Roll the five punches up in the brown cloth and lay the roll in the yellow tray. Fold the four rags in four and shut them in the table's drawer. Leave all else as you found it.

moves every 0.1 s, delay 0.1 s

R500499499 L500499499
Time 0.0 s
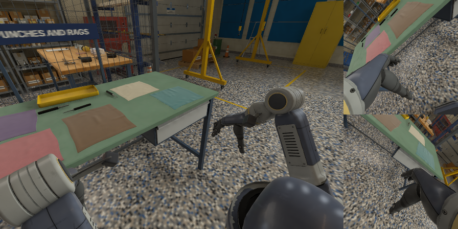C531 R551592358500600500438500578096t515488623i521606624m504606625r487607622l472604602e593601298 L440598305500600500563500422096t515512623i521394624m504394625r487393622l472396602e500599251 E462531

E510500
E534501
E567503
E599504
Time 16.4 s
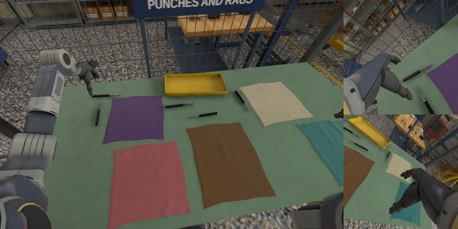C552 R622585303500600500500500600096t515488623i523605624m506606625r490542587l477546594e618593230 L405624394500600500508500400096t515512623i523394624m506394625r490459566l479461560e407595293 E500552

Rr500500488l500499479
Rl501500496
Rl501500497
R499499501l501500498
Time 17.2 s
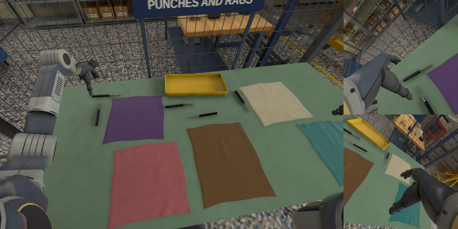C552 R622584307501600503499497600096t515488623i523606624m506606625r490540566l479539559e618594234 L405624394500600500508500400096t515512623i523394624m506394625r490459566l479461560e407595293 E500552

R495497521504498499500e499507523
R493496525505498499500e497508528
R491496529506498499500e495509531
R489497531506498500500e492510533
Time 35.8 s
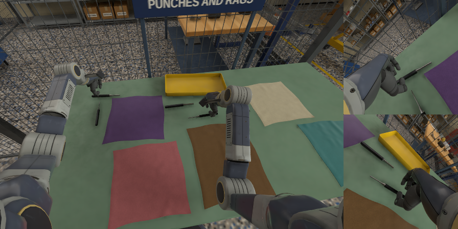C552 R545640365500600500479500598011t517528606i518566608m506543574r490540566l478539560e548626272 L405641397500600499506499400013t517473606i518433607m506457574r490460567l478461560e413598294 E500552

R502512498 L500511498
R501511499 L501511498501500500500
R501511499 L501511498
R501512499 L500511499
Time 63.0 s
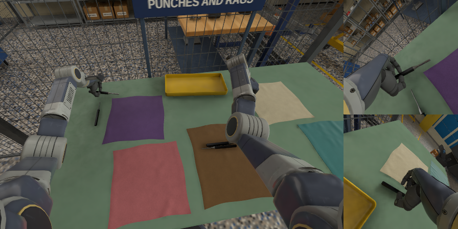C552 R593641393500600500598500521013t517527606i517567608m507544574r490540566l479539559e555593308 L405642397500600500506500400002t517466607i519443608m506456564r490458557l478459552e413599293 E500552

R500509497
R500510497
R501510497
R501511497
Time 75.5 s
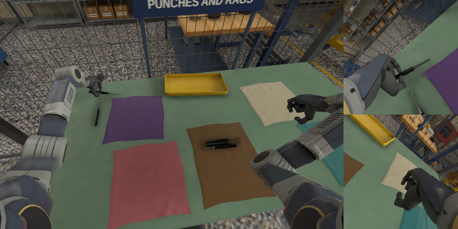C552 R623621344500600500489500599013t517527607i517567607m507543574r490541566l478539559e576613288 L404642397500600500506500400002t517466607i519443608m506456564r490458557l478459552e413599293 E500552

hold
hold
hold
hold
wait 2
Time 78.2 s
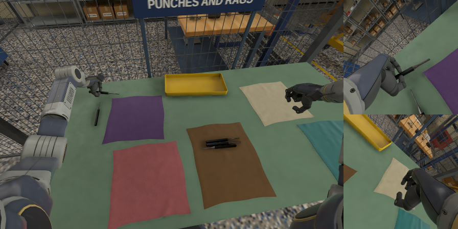C552 R620618351503600503487498599013t517527607i517567607m507543574r490541566l478539559e610604258 L404642397500600500506500400002t517466607i519443608m506456564r490458557l478459552e413599294 E500552

R498510493498501503500e505497493
R499506495e503498496
R499502498499500501500
hold
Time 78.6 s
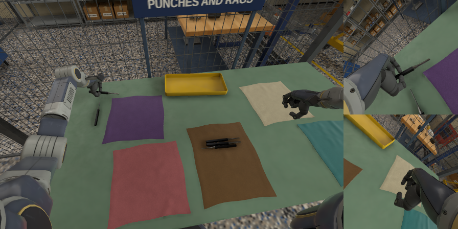C552 R620621349500600500488500599013t517527607i517567607m507543574r490541566l478539559e611603255 L404642397500600500506500400002t517466607i519443608m506456564r490458557l478459552e412599294 E500552

hold
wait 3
R500498498
hold
hold
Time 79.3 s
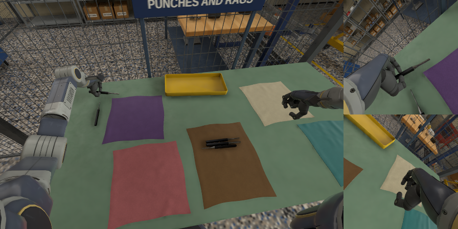C552 R620621349500600500488500599013t517527607i517567607m507543574r490541566l478539559e612603255 L404642397500600500506500400002t517466607i519443608m506456564r490458557l478459552e413599294 E500552

hold
L503493497
L506488494
L508484492
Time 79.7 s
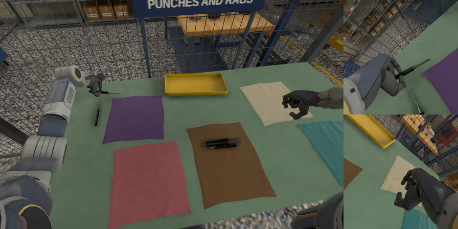C552 R620621349500600500488500599013t517527607i517567607m507543574r490541566l478539559e612603255 L406639396500600500506500400002t517466607i519443608m506456564r490458557l478459552e412599293 E500552

L510483491
L514483490
L517484489
L521487488e499504496
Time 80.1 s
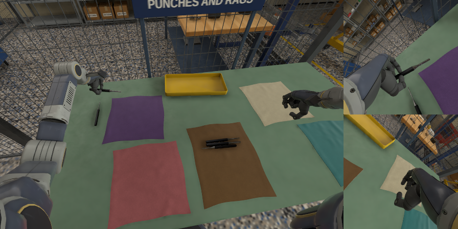C552 R620621349500600500488500599013t517527607i517567607m507543574r490541566l478539559e612603256 L412633392500600501506501400002t517466607i519443608m506456564r490458557l478459552e412602291 E500552

L525492486
L529496485
L532498484
L534499483
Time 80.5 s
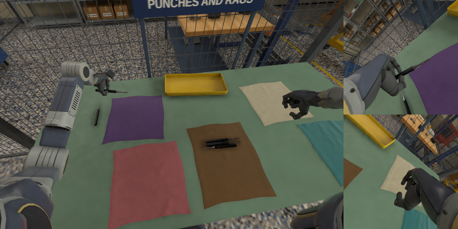C552 R620621349500600500488500599013t517527607i517567607m507543574r490541566l478539559e612603256 L424631386500600501506501400002t518466607i519443608m506456564r490458557l478459552e414606287 E500552

L534499483
L534499483
L534499483499499500500
L533499483
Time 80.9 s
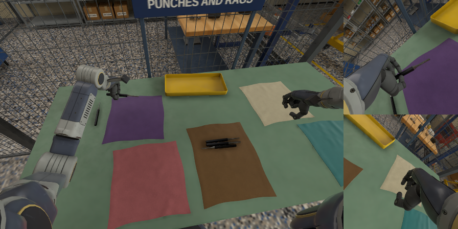C552 R620621349500600500488500599013t517527607i517567607m507543574r490541566l478539559e612603256 L439631379500600500507500400002t518466607i519443608m506456564r490458557l478459552e418611285 E500552

L533499483e508505498
L534499483e508504499
L534499483e510504500
L534499483500500500500e511504501
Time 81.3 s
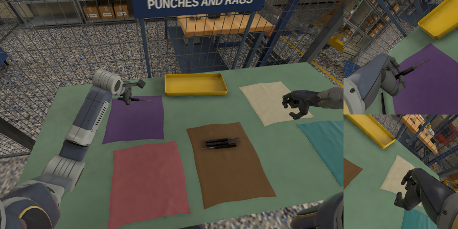C552 R620621349500600500488500599013t517527607i517567607m507543574r490541566l478539559e611603256 L454631372500600500507500400002t518466607i519443608m506456564r490458557l478459552e422614284 E500552

L533499483
L533498483500499500500
L533499483
L534499483
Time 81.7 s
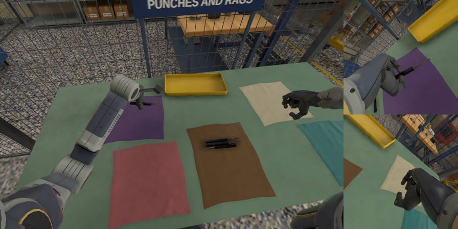C552 R620621349500600500488500599013t517527607i517567607m507543574r490541566l478539559e611603256 L469631365499600500508500400002t518466607i519443608m506456564r490458557l478459552e427616285 E500552

L534499483
L533499483
L533499483e512498508
L533499483
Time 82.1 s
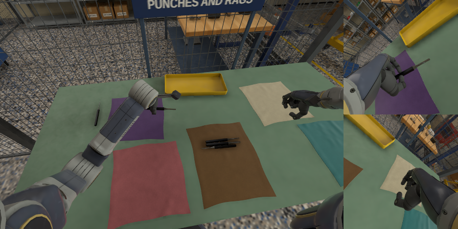C552 R620621349500600500488500599013t517527607i517567607m507543574r490541566l478539559e611603256 L484630358499600500508500400002t518466607i519443608m506456564r490458557l478459552e433616287 E500552

L533498483500499499500
L533498483
L533499483
L533499483
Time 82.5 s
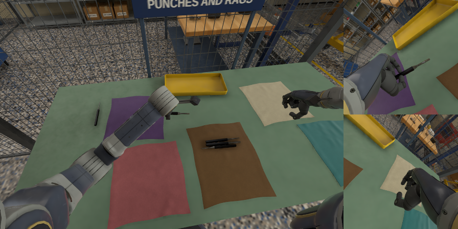C552 R620621349500600500488500599013t517527607i517567607m507543574r490541566l478539559e611603256 L499630351500600500509500400002t518466607i519443608m506456564r490458557l478459552e441615290 E500552

L533499483
L533499483t499496499i501505497e521492510
L533499483500499500500
L533498483
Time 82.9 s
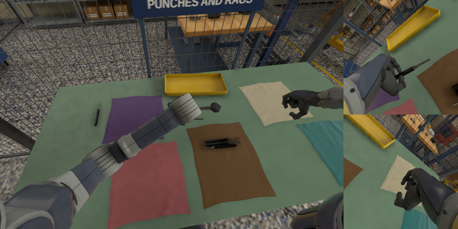C552 R620621349500600500488500599013t517527607i517567607m507543574r490541566l478539559e611603256 L516630343500600500510500401002t517467607i519443608m506456564r490458557l478459552e450612293 E500552

L533498483
L533498483
R499499499 L533499483
L533499483
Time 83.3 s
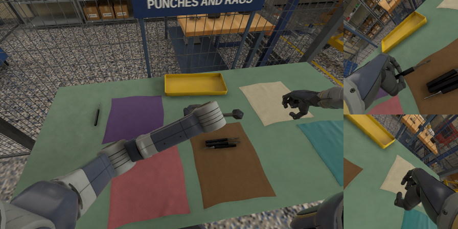C552 R620621349500600500488500599013t517527607i517567607m507543574r490541566l478539559e611603256 L529630337500600500510500401002t517467607i519443608m506456564r490458557l478459552e461609295 E500552

L532499484
L530498485500499499500e525488501
L527499486e523488501
L524501486
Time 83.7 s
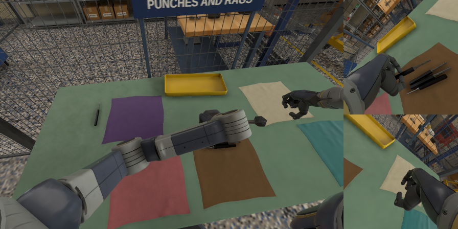C552 R620621349500600500488500599013t517527607i517567607m507543574r490541566l478539559e611603256 L543630331500600500511500401002t517467607i519443608m506456564r490458557l478459552e472605295 E500552

L520505488
L513511492
L506516496
L501517498
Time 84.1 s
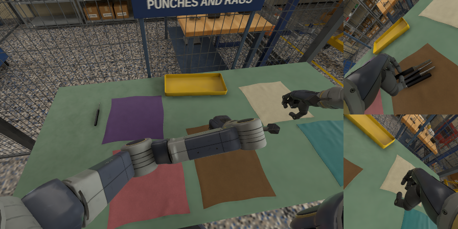C552 R619621349499600500488500599013t517527607i517567607m507543574r490541566l478539559e611603256 L550635328500600500511500401002t517467607i519443608m506456564r490458557l478459552e477605293 E500552

L499514499
L499508499
hold
L499499499
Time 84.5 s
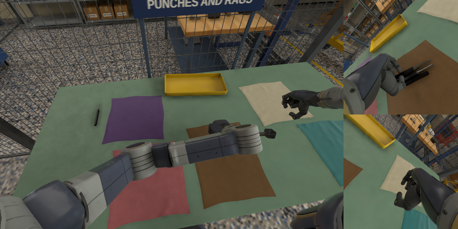C552 R620621349499600500488500599013t517527607i517567607m507543574r490541566l478539559e611603256 L550639328500600500511500401002t517467607i519443608m506456564r490458557l478459552e476606292 E500552

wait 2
Lt500495497
L498499499
L497499500
hold
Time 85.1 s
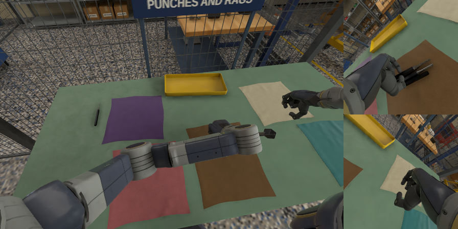C552 R620621349499600500488500599013t517527607i517567607m507543574r490541566l478539559e611603256 L549639328500600500511500401002t517466607i519443608m506456564r490458557l478459552e476606292 E500552

L498499499
hold
hold
L499501499
L499505499
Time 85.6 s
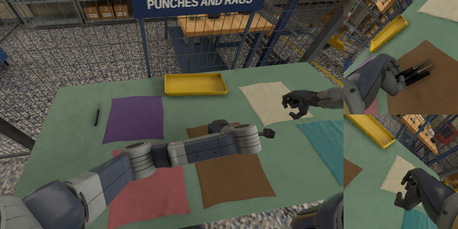C552 R620621349499600500488500599013t517527607i517567607m507543574r490541566l478539559e611603256 L549640328500600500511500401002t517466607i519443608m506456564r490458557l478459552e476607292 E500552

L499507499
L499508499
L499508499500500500500
L499507499
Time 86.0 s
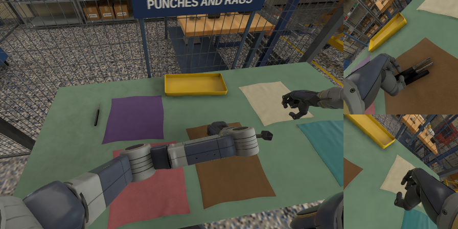C552 R620621349499600500488500599013t517527607i517567607m507543574r490541566l478539559e611603256 L549643328500600500511500401002t517466607i519443608m506456564r490458557l478459552e475608291 E500552

L499506499
L499506499
hold
hold
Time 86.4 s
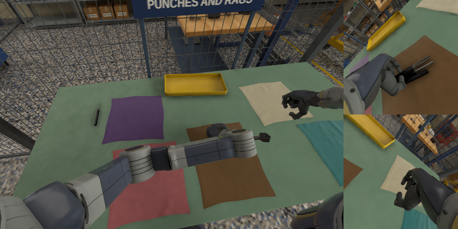C552 R620621349499600500488500599013t517527607i517567607m507543574r490541566l478539559e611603256 L549646328500600500511500401002t517466607i519443608m506456564r490458557l478459552e475609290 E500552

L499499499
Lt501496498i500504498
L499500499t501497498i500503498
Lt500499500i500501500
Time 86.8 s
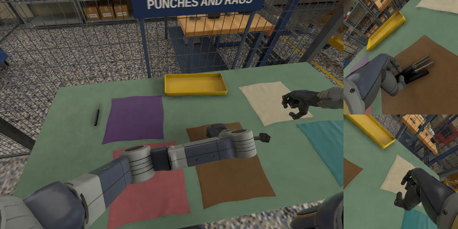C552 R620621349499600500488500599013t517527607i517567607m507543574r490541566l478539559e611603256 L549646328500600500511500401002t517466607i518443608m506456564r490458557l478459552e475609290 E500552

Lt500501500i501499500
Lt499503501i500498500
Lt500504501i500497499
Lt500505501i500496500
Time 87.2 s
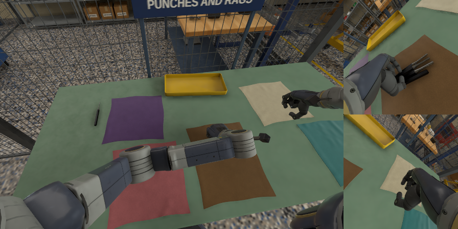C552 R620621349499600500488500599013t517527607i517567607m507543574r490541566l478539559e611603256 L549646328500600500511500401006t517469607i519441608m506456564r490458557l478459552e475609290 E500552

Lt500504499i499493500m500501504r500502503l500501503
Lt500502499m500500506r500502504
Lm500500506r500503504
Lm500500505r500500505l501502503
